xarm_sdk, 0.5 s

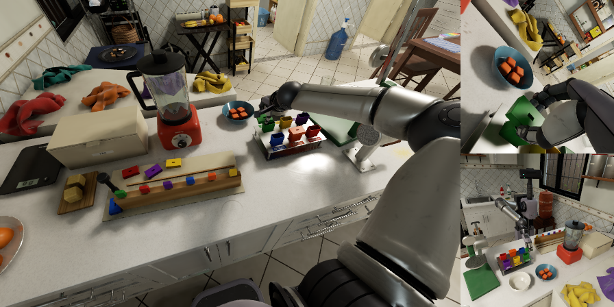R 600 -293 130, 12 -4 -99, 99 -9 12, 27, tips 13 19 104, 20 59 105, 5 59 105, -9 35 47. Base. Head -16 50. Camera 124 -24 563, 61 -18 -77, -28 -96 0
arm.set_servo_cartesian([599.6, -293.3, 130.5, 172.9, 1.8, 84.4])
arm.set_gripper_position(288)
arm.move_thumb(12.8, 18.7, 104.4)
arm.move_index(20.0, 58.5, 105.4)
arm.move_middle(5.4, 58.6, 105.3)
arm.move_ring(-8.7, 35.4, 47.2)
base.move(0.0, 0.0, 0.0)
head.move(-16.2, 50.4)

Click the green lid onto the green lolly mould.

arm.set_servo_cartesian([603.6, -318.6, 136.4, 172.5, 3.1, 89.9])
arm.set_gripper_position(134)
arm.move_thumb(15.5, 46.8, 94.5)
arm.move_index(18.3, 43.8, 101.2)
arm.move_middle(4.5, 44.1, 99.8)
arm.move_ring(-8.7, 35.0, 47.9)
base.move(-0.2, -0.1, 0.0)
